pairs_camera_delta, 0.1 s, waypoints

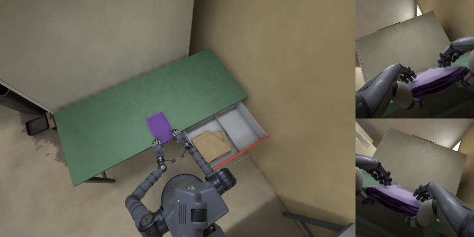R -49 147 1400, -68 -21 70, -29 -80 -52, 56, tips 15 11 124, 21 84 126, 4 81 125, -12 81 121, -27 83 110. L -148 196 1378, -5 -53 84, 30 80 52, 58, tips 15 -9 125, 21 -84 126, 4 -81 126, -12 -81 122, -27 -83 109. Base. Camera 2183, 1 -38 -92

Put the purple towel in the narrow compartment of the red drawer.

R: position x=+2 y=+2 z=-3 rotation rx=-0.3 ry=+0.2 rz=-0.1 grip=-10 thumb thumb_x=+0 thumb_y=+5 thumb_z=+0 index index_x=+0 index_y=-5 index_z=+0 middle middle_x=+0 middle_y=-5 middle_z=+0 ring ring_x=+0 ring_y=-5 ring_z=+0 little little_x=+0 little_y=-5 little_z=+0 | L: position x=+1 y=+2 z=-2 rotation rx=-0.3 ry=-0.1 rz=+0.0 grip=-10 thumb thumb_x=+0 thumb_y=-5 thumb_z=+0 index index_x=+0 index_y=+5 index_z=+0 middle middle_x=+0 middle_y=+6 middle_z=+0 ring ring_x=+0 ring_y=+5 ring_z=+0 little little_x=+0 little_y=+5 little_z=+0 | base forward=+0 left=+0 turn_left=+0.0
